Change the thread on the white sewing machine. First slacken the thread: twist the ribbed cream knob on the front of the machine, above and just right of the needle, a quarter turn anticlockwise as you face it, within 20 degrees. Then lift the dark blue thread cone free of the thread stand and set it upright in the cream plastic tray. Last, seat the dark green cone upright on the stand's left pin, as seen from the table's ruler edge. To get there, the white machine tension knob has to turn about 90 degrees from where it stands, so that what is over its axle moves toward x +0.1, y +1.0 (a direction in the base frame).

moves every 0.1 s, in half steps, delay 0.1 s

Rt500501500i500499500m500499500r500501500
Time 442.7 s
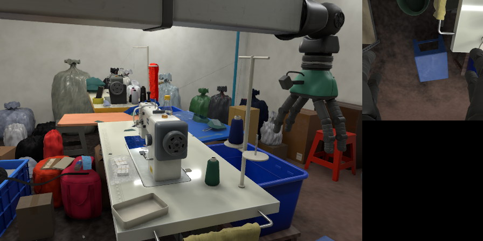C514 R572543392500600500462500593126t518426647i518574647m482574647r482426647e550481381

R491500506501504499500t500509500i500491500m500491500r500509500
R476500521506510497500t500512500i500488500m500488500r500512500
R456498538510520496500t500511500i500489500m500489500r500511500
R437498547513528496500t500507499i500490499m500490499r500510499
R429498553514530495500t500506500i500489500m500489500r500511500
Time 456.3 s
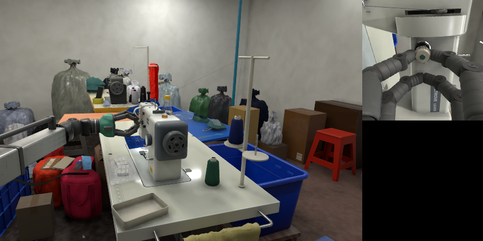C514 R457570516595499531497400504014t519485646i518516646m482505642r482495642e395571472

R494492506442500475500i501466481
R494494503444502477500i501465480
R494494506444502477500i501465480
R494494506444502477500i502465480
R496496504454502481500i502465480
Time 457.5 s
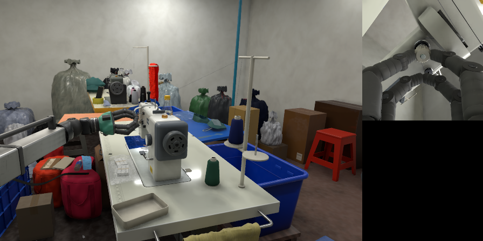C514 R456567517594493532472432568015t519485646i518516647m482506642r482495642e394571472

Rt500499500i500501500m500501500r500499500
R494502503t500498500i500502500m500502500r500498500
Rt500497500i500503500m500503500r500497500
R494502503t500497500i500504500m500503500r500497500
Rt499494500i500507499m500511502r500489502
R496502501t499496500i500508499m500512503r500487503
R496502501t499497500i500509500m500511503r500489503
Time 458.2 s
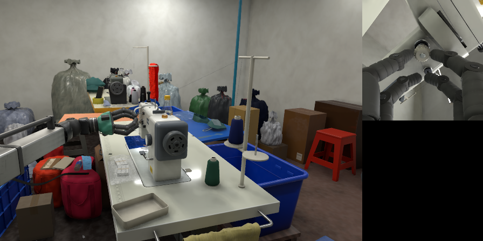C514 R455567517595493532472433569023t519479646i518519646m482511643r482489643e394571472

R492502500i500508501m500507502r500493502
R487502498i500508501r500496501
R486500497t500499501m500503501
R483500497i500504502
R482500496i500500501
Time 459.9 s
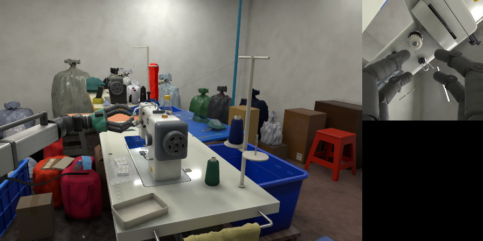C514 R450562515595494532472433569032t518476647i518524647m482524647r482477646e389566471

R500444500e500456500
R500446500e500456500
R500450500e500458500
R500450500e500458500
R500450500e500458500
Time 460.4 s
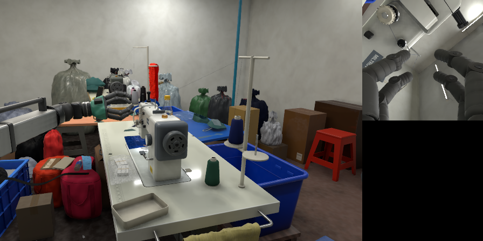C514 R450549515595492532471433569032t518476647i518524647m482524647r482477646e389554471

R500452500e500458500
R500452500e500458500
R500452500e500458500
R500452500e500458500
R500454500e500458500
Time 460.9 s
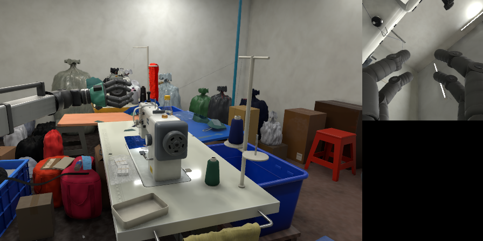C514 R450536515595492532471433569032t518476647i518524647m482524647r482477646e389541471

R500450500e500458500
R500450500e500458500
R500450500e500458500
R500452500e500458500
R500452500e500458500
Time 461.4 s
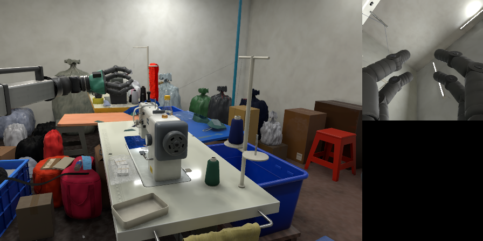C514 R450524515595492532471433569032t518476647i518524647m482524647r482477646e389529471

R500452500e500458500
R500454500e500458500
R500454500e500458500
R500456500e500458500
R500462500e500458500
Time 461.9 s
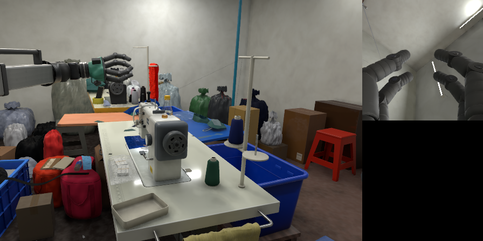C514 R450511515595492532472433569032t518476647i518524647m482524647r482477646e389516471

R500472500e500468500
R500484500e500484500
hold
hold
R503500500r500499501
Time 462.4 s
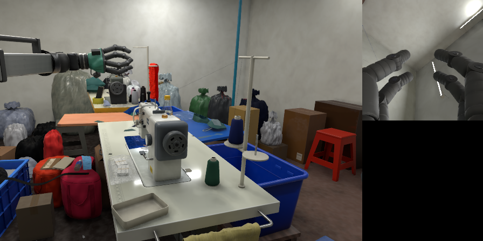C514 R450505515595494532472433569032t518476647i518524647m482524647r482477646e389509471

R520508492497504503500t500491500i500509500m500509500r500490501
R541514485494508506500t500490500i500510500m500510500r500490500
R565522481491510508500
R582526473487514510500
R592530469486516511500r500498500
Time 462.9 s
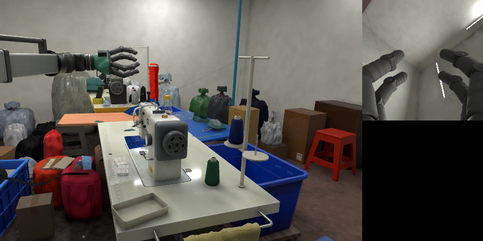C514 R458508512596498527478435573050t518467647i518533647m482533647r482468647e396509471

R591530473487514513500
R591530473487514513500
R592530469487516513500
R592528469487516513500
R591528467487516513500
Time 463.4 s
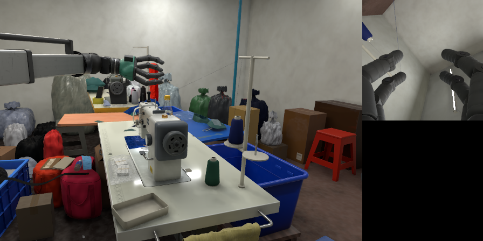C514 R484516503599512512497444583052t518466647i518534647m482534647r482466647e417509472

R590530466486516514500
R588534464486516517500
R587534463486516517500
R587534460484516518500
R585534459483516520500
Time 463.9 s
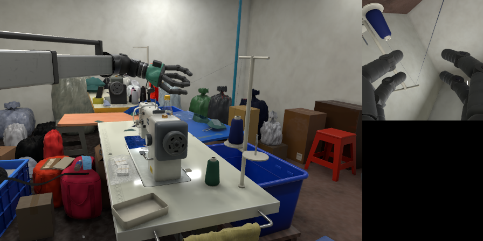C514 R509525493596526495517456588052t518466647i518534647m482534647r482466647e441509473

R581538457483516522500
R575542457483516525500
R574538456483516525500
R568536458483514525500
R560536458484514527500
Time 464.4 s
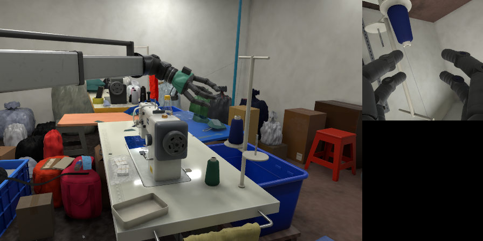C514 R531536480586544475538477590052t518466647i518534647m482534647r482466647e466509473

R546532461486512525500
R537524469487508521500
R526518481493506515500
R516512482494506511500
R507504490
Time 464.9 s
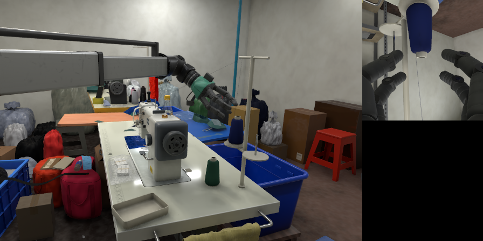C514 R543544470573557461549497587052t518466647i518534647m482534647r482466647e485509473

hold
R501500501
hold
R500504500501500501500
R506510497503500506500
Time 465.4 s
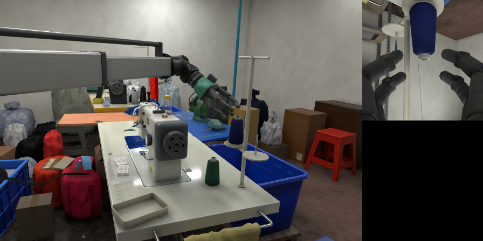C514 R544545469570558459550500587052t518466647i518534647m482534647r482466647e487509473

R514520495506500511500
R523534492510500519500
R527542490514500523500
R521540490514500523500
R511534494512500521500
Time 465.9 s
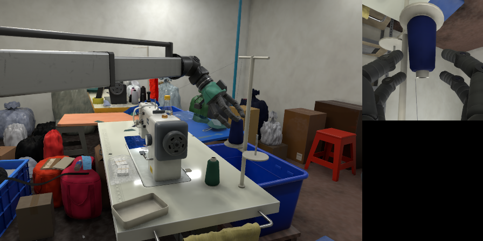C514 R548553467561571465550500586052t518466647i518534647m482534647r482466647e495509469

R506524497510500516500
R499518499507500513500
R499510499
hold
hold
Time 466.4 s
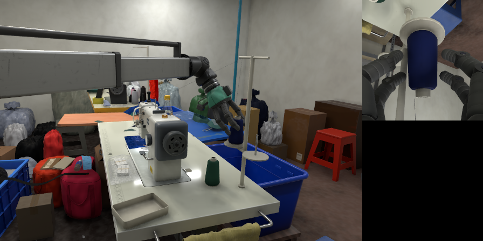C514 R549558467552580470550500587052t518466647i518534647m482534647r482466647e502509465

R501500499
hold
hold
Rt500509500i500491500m500492500r500508500
Rt500513500i500488500m500488500r500512500
Rt500513500i500488500m500488500r500512500
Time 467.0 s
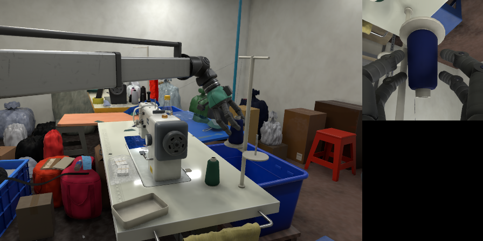C514 R549558467552580470550500587043t518471647i518530647m482530647r482470647e502509465

Rt500506500i500488500m500488500r500512500
Rt500500499i500499500m500495500r500505500
Rt500503499i500497499m500498499r500501499
Rt500510497i500489496m500490496r500510496
Rt500516495i500480493m500482493r500519493
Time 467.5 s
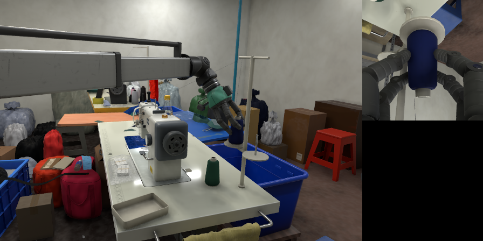C514 R549558467552580470550500587029t518477647i518523647m482522647r482478647e502509465

Rt500519493i500475490m500476490r500524491
Ri500475490r500522491
hold
hold
R500496500
R500484500e499484501
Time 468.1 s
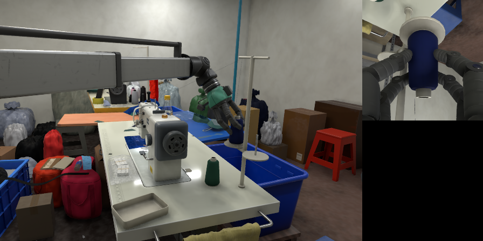C514 R549558467552580470550500587026t519480647i518522647m482521646r482481646e502509465

R500466500e499468501
R500452500e497458503
R500444500e494456503
R500444500e493456504
R499446501e496458501
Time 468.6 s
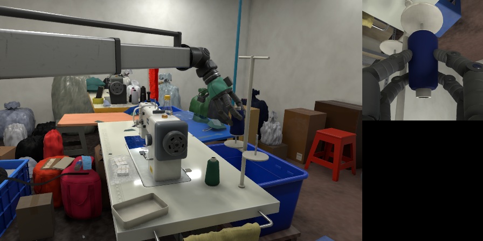C514 R549549467553579469550500586026t519480647i518522647m482521646r482481646e502500466

R499450501e499458501
R500460500e503458497
R499476499e506470494
hold
R500502500
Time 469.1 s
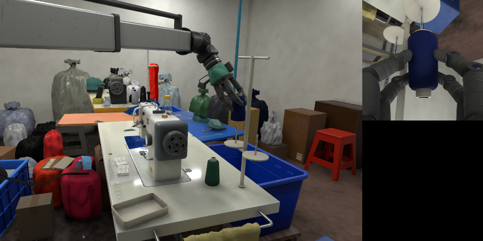C514 R549538467552580470550500586026t519480647i518522647m482521646r482481646e502489465

hold
hold
R497498497
R482498487
R462498473
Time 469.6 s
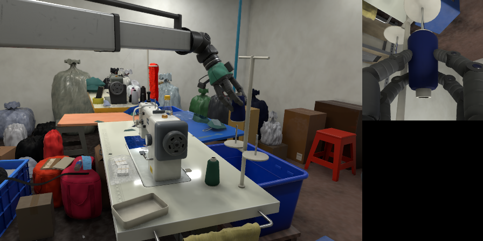C514 R549538466552580470550500587026t519480647i518522647m482521646r482481646e502489465

R437498455
R420502444501500501500
R412502438
R417500438500498500500
R423500441500494500500
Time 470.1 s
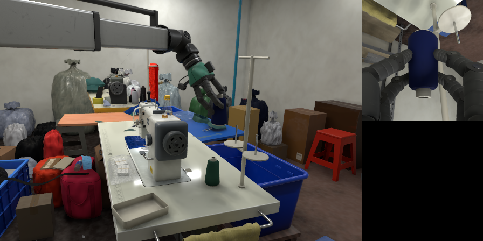C514 R529539452552580470550500587026t519480647i518522647m482521646r482481646e485489452

R423502444501492501500
R423502444500488503500
R430500443499484501500
R440502450501478501500
R450500454501472501500
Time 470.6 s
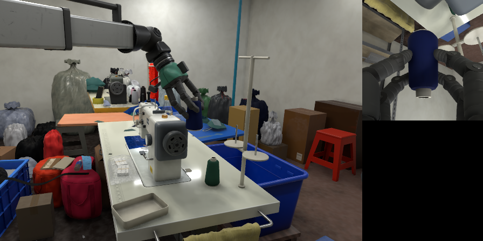C514 R509539437554581477539500592026t519480647i518522647m482521646r482481646e463489432

R459502461500466503500
R468504467500464503500
R475502469499464501500
R473502470500464500500
R464502468501464501500
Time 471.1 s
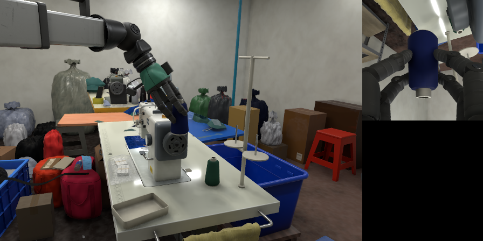C514 R499539427558582496507501600026t519480647i518522647m482521646r482481646e451489411

R454504464500462503500i501474489
R444502460500462503500
R445498458500464500500
R450500465500468500500
R456502473500474503500
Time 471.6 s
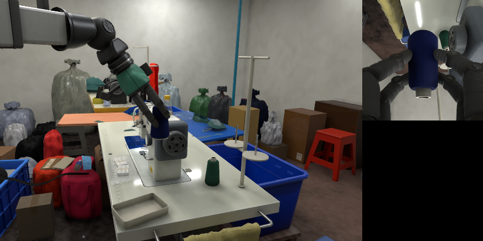C514 R485540418555582516472500596026t519480647i518522647m482521646r482481646e439489389

R471502481500482503500
R483502486499488501500
R494500497500492500500
R500500500500498500500
hold
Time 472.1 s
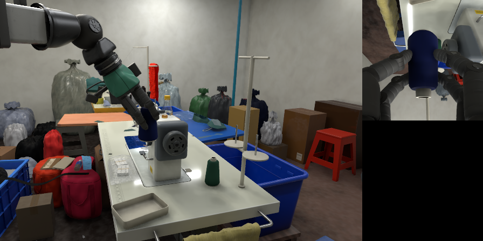C514 R479540414551583523459500591026t519480647i518522647m482521646r482481646e433489380

hold
hold
R499504499
R499514499e499516499
R500526500e500528500
R500538500e501536501
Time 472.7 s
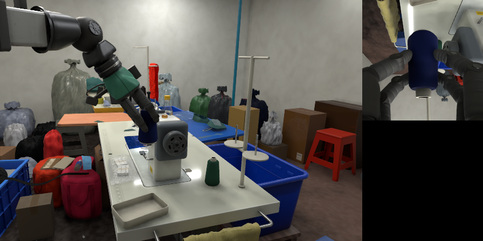C514 R479542414551583523459500591026t519480647i518522647m482521646r482481646e434491380

R500546500e501542501
R500554500e506544503
R500554500e506544503
R500552500e503542503
R500550500e501542501
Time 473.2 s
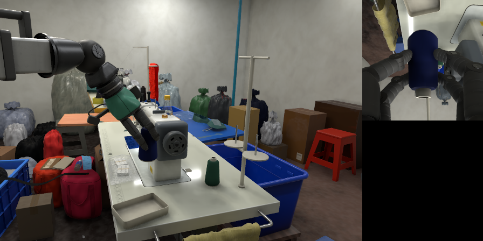C514 R479555414550584522459500591026t519480647i518522647m482521646r482481646e434502380

R500552500e501542501
R500552500e501542501
R500550500e500542500
R499552499e500542500
R499552499e500542500
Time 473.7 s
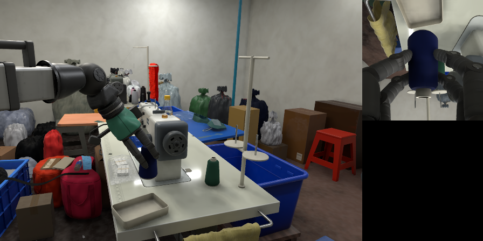C514 R479567414550584522460500591026t519480647i518522647m482521646r482481646e434515380

R500550500e500542500
R500550500e500542500
R500550500e500542500
R500552500e501542501
R500550500e500542500
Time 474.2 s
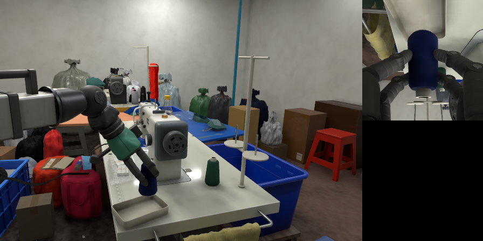C514 R479580414550584522460500591026t519480647i518522647m482521646r482481646e434527380

R500550500e500542500
R500546500e499542499
R500538500i501474489m501477491r501521492e494542497
R500526500e494530497
R500512500e499514499
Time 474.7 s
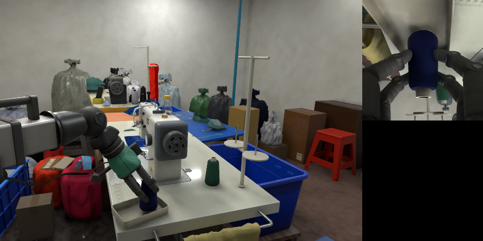C514 R479591414551583522460500591026t519480647i518522647m482521646r482481646e434539380

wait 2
Rt499512496i501482493m501483494r501515495
Rt500504499i500494499m500495499r500505499
Rt500499500i500501500m500501500r500499500
Rt500498500i500502500m500502500r500498500
Rt500497500i500503500m500503500r500497500
Rt500496500i500504500m500504500r500496500
Rt500488500i500512500m500512500r500487500
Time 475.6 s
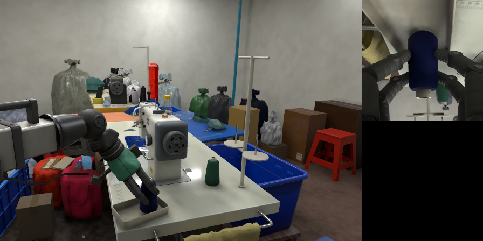C514 R479592414551583523460500591032t519476647i518525647m482524646r482478646e434541380

Ri500509500m500510500
Rt500493500r500492500
Rm500502500
R499498501501500499500
R497490500504500493500
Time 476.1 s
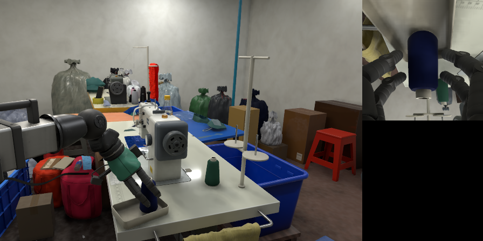C514 R479592414551583523460500591053t519465647i518534647m482534647r482466646e434541380

R496480501507498485500
R496464501512498475500
R494454497515500469500
R493448496516500468500
R503446500513496468500
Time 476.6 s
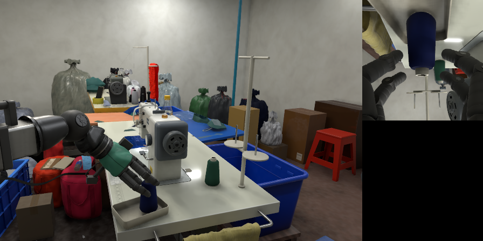C514 R479583414567568530459500591053t519465647i518534647m482534647r482466646e426541375

R537460512506488475500
R566478525499480484500
R573504529492476497500
R572520522486478505500
R569524522487478510500
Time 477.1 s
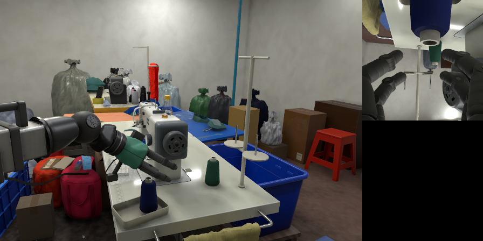C514 R492577419570559541445506584053t519465647i518534647m482534647r482466646e432541373

R569522519490478510500
R566520519493476510500
R568514523497474508500
R569504528501472504500
R570498529504472501500
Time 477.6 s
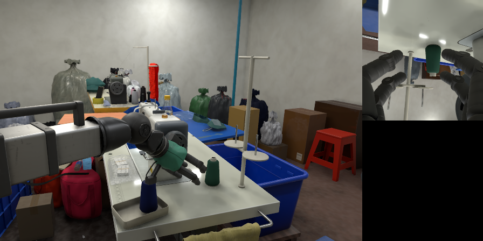C514 R511582426554567552427506568053t519465647i518534647m482534647r482466646e457541376

R572488536510472499500
R570480543513472496500
R560476559514470495500
R547476568514470495500
R525478571513474496500
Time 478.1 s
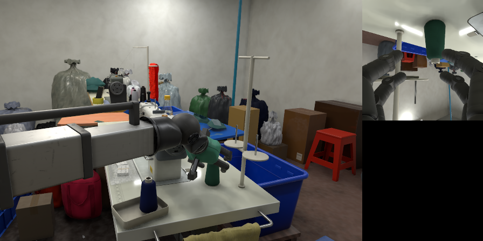C514 R529578439538560571411502546053t519465647i518534647m482534647r482466646e483541379

R502484565510478499500
R489492549506484500500
R488494534504490501500
R494496517
hold
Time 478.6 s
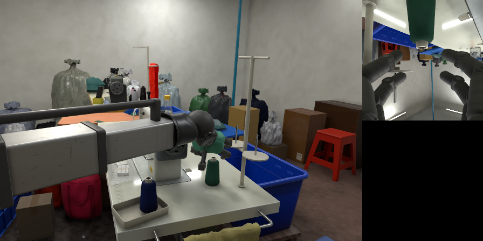C514 R529575453526554580405500532053t519465647i518534647m482534647r482466646e493541388

hold
R499500501
R497512503493498501500
R500524506486498503500
R506534511480500505500
R506542511474500508500
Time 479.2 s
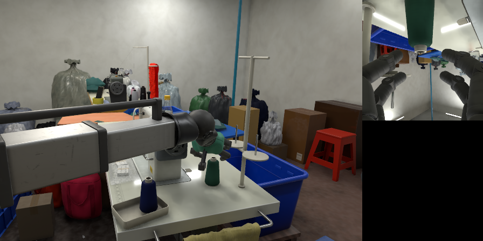C514 R529577454525559577405500531053t519465647i518534647m482534647r482466646e494541391

R504548507470500510500
R503544506470500510500
R503536506474500508500
R501528504479500507500
R499522501483500505500
